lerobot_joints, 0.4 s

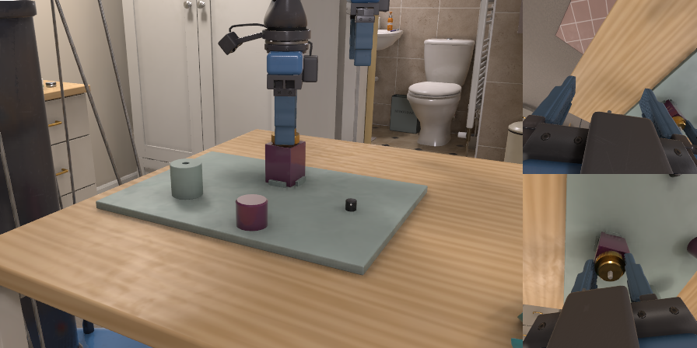R joints -37 22 61 0 -83 13, 463 78 891, 0 0 -100, 41 -91 0, 42. L joints 16 10 95 0 -105 10, 482 331 981, 0 0 -100, 44 -90 0, 94. Torso joints 845. Camera 828 -617 1089, -48 82 -32, 86 50 -1
{"right_j1.pos": -37.5, "right_j2.pos": 22.2, "right_j3.pos": 61.2, "right_j4.pos": -0.1, "right_j5.pos": -83.5, "right_j6.pos": 13.2, "right_grip.pos": 45, "left_j1.pos": 16.1, "left_j2.pos": 10.4, "left_j3.pos": 94.5, "left_j4.pos": 0.1, "left_j5.pos": -104.9, "left_j6.pos": 10.0, "left_grip.pos": 100, "t1.pos": 845.0}

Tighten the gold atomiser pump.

{"right_j1.pos": -37.6, "right_j2.pos": 22.0, "right_j3.pos": 61.5, "right_j4.pos": -0.1, "right_j5.pos": -83.4, "right_j6.pos": 63.1, "right_grip.pos": 34, "left_j1.pos": 16.1, "left_j2.pos": 10.4, "left_j3.pos": 94.6, "left_j4.pos": 0.2, "left_j5.pos": -104.9, "left_j6.pos": 10.0, "left_grip.pos": 100, "t1.pos": 845.0}
